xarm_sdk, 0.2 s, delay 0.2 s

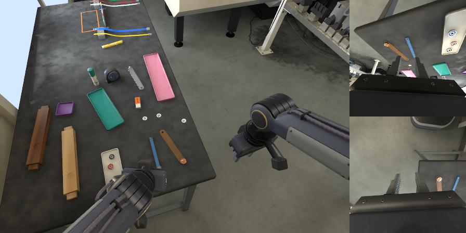R 510 -230 157, -1 0 -100, -20 98 0, 36. L 525 50 130, 50 -17 -85, 27 96 -3, 33. Base. Camera 318 19 714, 55 -11 -83, -18 -98 0
right.set_servo_cartesian([510.0, -230.1, 156.6, -179.9, -0.5, -168.6])
right.set_gripper_position(279)
left.set_servo_cartesian([524.8, 49.6, 130.2, -177.8, 32.0, 165.3])
left.set_gripper_position(255)
base.move(0.0, 0.0, 0.0)

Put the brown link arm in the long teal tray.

right.set_servo_cartesian([565.4, -152.0, 121.1, -180.2, -0.1, -164.1])
left.set_servo_cartesian([543.8, -38.3, 84.1, -179.8, 44.0, 158.2])
